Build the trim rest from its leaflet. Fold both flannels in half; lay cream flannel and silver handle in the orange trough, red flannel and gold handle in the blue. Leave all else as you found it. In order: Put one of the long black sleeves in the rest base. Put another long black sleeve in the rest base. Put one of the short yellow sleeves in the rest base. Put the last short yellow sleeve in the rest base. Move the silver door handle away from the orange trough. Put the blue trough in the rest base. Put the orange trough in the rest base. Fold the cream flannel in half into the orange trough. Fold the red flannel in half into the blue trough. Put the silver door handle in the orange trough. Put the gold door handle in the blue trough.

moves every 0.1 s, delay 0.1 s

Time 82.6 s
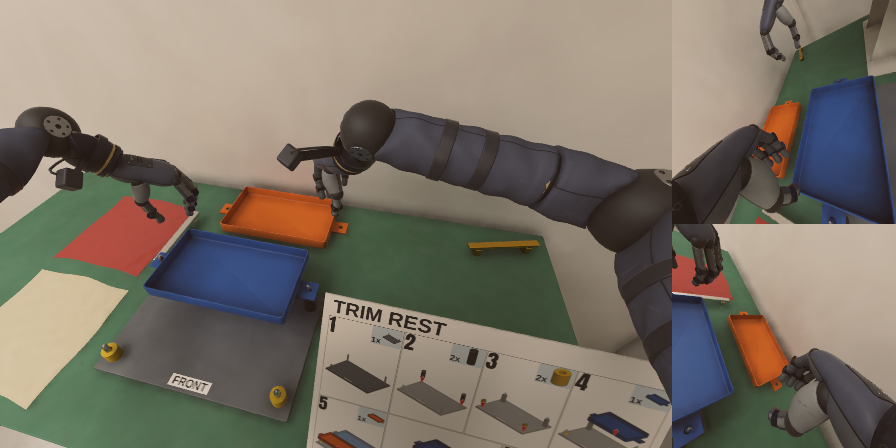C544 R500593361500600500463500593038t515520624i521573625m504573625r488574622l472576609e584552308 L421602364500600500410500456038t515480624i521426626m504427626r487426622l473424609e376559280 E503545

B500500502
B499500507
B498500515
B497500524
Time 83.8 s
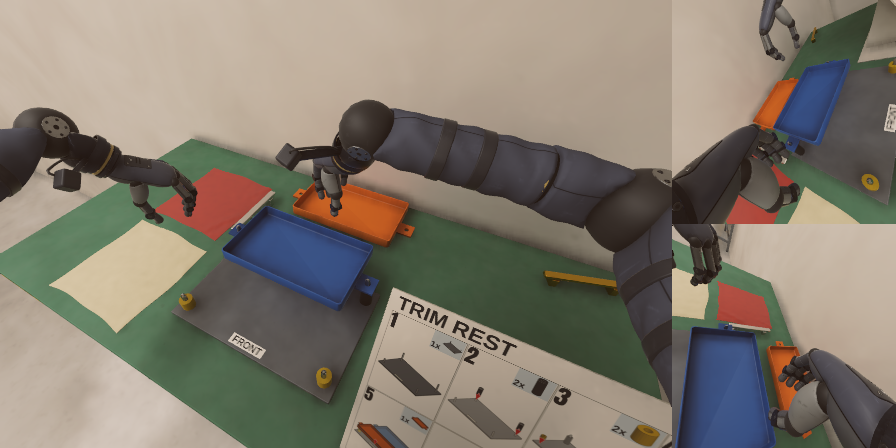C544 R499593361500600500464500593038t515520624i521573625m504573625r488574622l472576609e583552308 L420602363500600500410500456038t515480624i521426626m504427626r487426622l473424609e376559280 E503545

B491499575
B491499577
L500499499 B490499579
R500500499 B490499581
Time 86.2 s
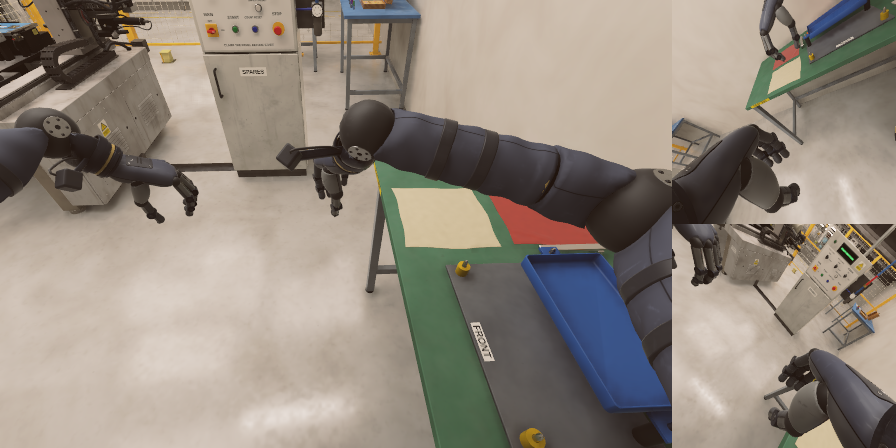C544 R499592362500600500464500593038t515520624i521573625m504573625r488574622l472576609e584552309 L421602364500600501410500456038t515480624i521426626m504427626r487426622l473424609e376559281 E503545

B526500501
B533500501
B539500501
B544500501
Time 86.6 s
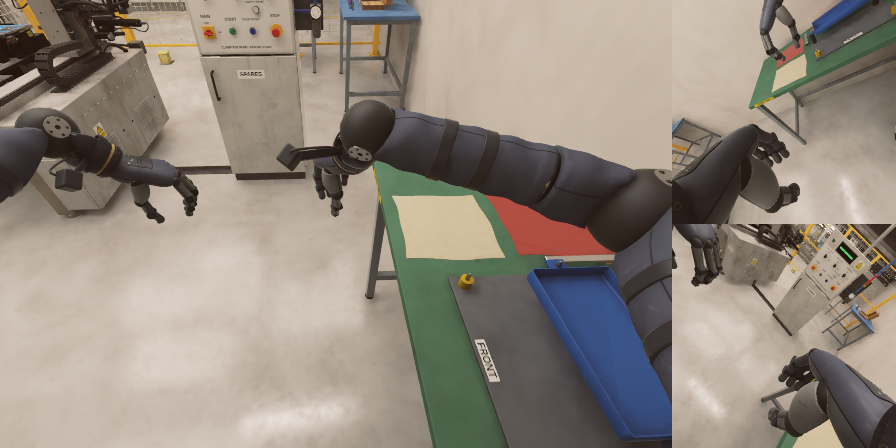C544 R500592361500600500464500593038t515520624i521573625m504573625r488574622l472576609e584552309 L421602364500600501410500456038t515480624i521426626m504427626r487426622l473424609e376559281 E503545

B549500501
B554500501
B559500500
B563500500
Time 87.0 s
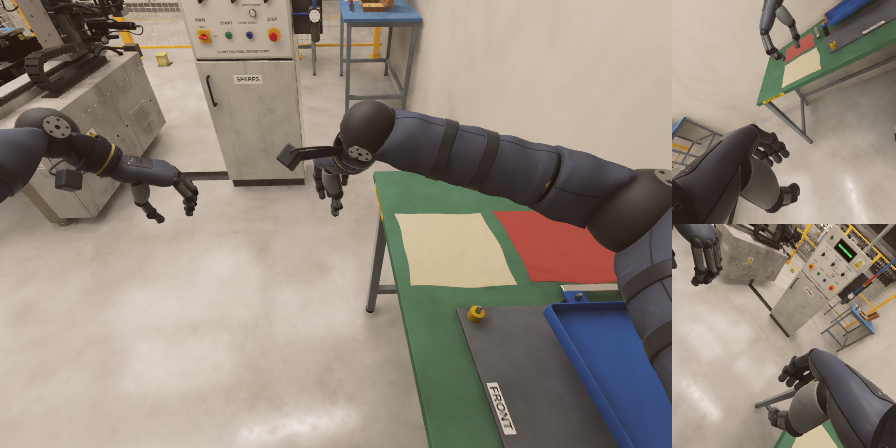C544 R500592361500600500464500593038t515520624i521573625m504573625r488574622l472576609e584552309 L421602364500600501410500456038t515480624i521426626m504427626r487426622l473424609e376559281 E503545

B565500500
B567500500
B568500500
B569500500
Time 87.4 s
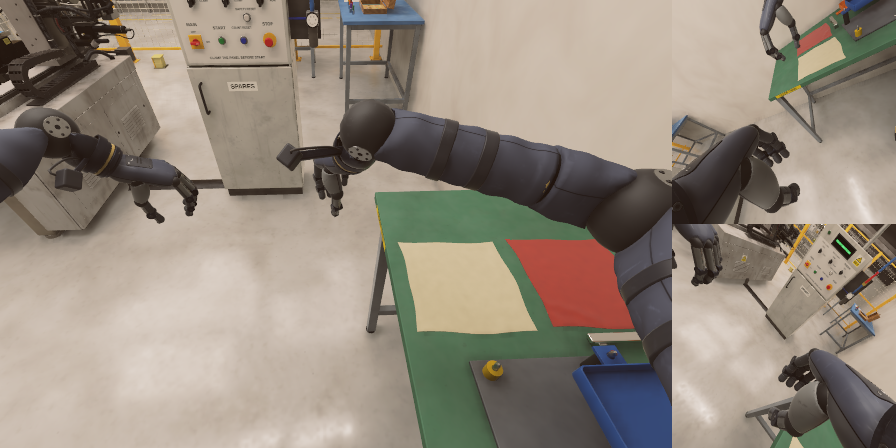C544 R500593361500600500464500593038t515520624i521573625m504573625r488574622l472576609e584552308 L421602364500600500410500456038t515480624i521426626m504427626r487426622l473424609e376559280 E503545

B569500500
B569500500
B567500500
B565500500
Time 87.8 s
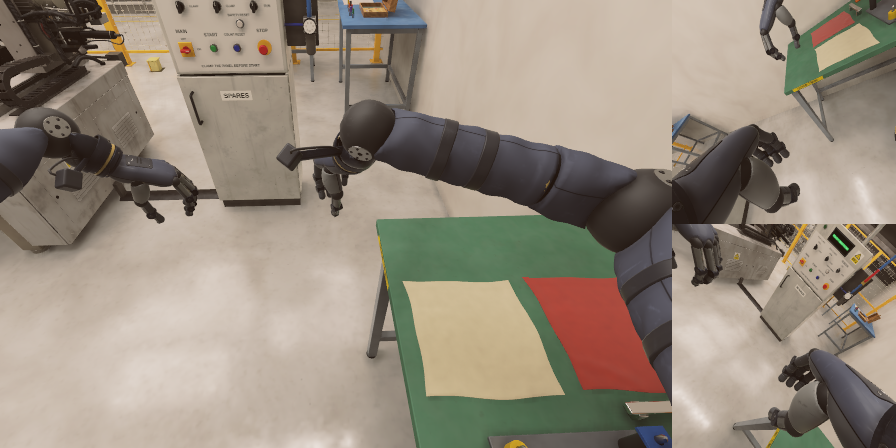C544 R500593361500600500464500593038t515520624i521573625m504573625r488574622l472576609e584552308 L421602364500600500410500456038t515480624i521426626m504427626r487426622l473424609e376559280 E503545

B562500500
B558500500
B554500500
B550500500
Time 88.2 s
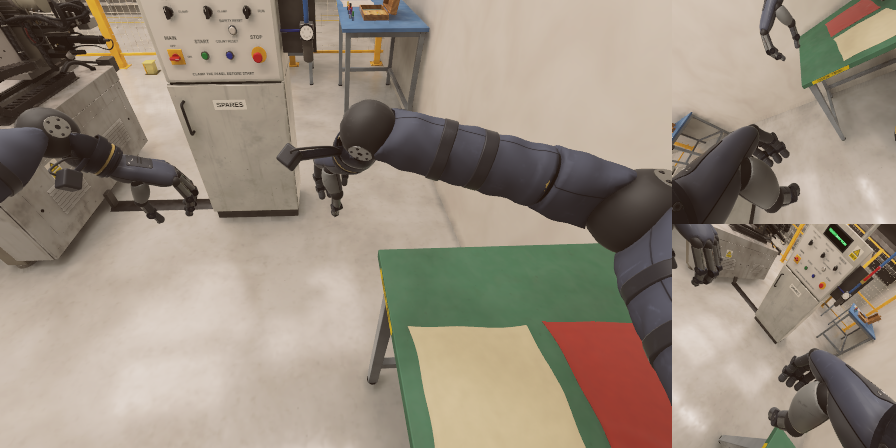C544 R500593361500600500464500593038t515520624i521573625m504573625r488574622l472576609e584552308 L421602364500600500410500456038t515480624i521426626m504427626r487426622l473424609e376559280 E503545

B544500500
B538500500
B532500500
B526500500
